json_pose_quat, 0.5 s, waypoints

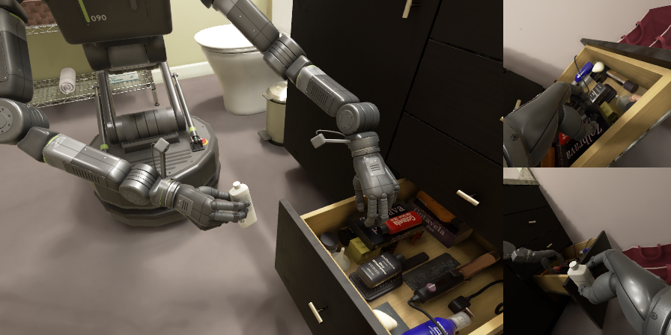R 625 166 440, -2 93 -37, 98 9 17, 19, tips 15 31 124, 23 65 125, 6 65 125, -10 43 56, -22 42 51. L 727 439 396, 12 6 -99, -98 17 -11, 33, tips 15 -23 124, 24 -71 125, 6 -71 125, -10 -41 66, -22 -39 60. Camera 1069 29 920, -73 27 -63, 36 93 -1
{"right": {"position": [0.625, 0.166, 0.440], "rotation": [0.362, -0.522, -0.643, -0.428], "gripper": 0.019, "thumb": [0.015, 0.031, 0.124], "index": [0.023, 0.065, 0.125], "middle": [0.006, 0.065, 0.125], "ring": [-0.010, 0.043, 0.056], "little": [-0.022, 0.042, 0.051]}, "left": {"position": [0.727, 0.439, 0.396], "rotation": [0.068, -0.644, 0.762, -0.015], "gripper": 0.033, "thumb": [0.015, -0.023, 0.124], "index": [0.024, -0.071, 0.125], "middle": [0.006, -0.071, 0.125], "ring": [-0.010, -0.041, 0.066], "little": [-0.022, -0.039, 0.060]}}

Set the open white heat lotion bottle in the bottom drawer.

{"right": {"position": [0.625, 0.165, 0.440], "gripper": 0.004, "thumb": [0.019, 0.060, 0.112], "index": [0.021, 0.047, 0.119], "middle": [0.006, 0.051, 0.119], "little": [-0.021, 0.042, 0.051]}, "left": {"position": [0.679, 0.345, 0.457], "rotation": [-0.015, -0.665, 0.738, -0.118], "gripper": 0.043, "thumb": [0.015, -0.018, 0.124], "index": [0.024, -0.076, 0.125], "middle": [0.006, -0.076, 0.125], "little": [-0.021, -0.039, 0.060]}}
